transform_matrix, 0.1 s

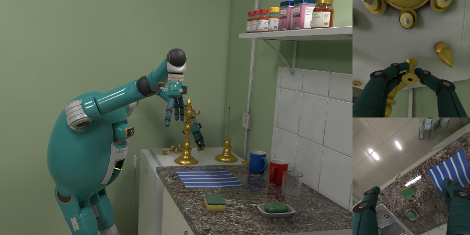R 510 -321 367, 0 0 -100, 0 100 0, 126, tips 0 -75 146, 12 74 147, -12 74 147. L 397 620 55, 45 1 -89, -3 100 0, 11, tips 0 15 145, 12 -13 147, -12 -13 147. Base. Camera 981 -1773 633, -30 94 -17, 95 31 4
right matrix: -1.000 -0.001 0.001 0.510 -0.001 1.000 0.000 -0.321 -0.001 0.000 -1.000 0.367; gripper: 0.126; thumb: 0.000 -0.075 0.146; index: 0.012 0.074 0.147; middle: -0.012 0.074 0.147
left matrix: -0.891 -0.033 0.452 0.397 -0.030 0.999 0.013 0.620 -0.452 -0.002 -0.892 0.055; gripper: 0.011; thumb: 0.000 0.015 0.145; index: 0.012 -0.013 0.147; middle: -0.012 -0.013 0.147
base: 0.000 0.000 0.000

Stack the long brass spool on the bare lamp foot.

left matrix: -0.890 -0.059 0.451 0.398 -0.054 0.998 0.024 0.623 -0.452 -0.002 -0.892 0.101; gripper: 0.000; thumb: 0.000 0.009 0.143; index: 0.012 -0.007 0.144; middle: -0.012 -0.009 0.145
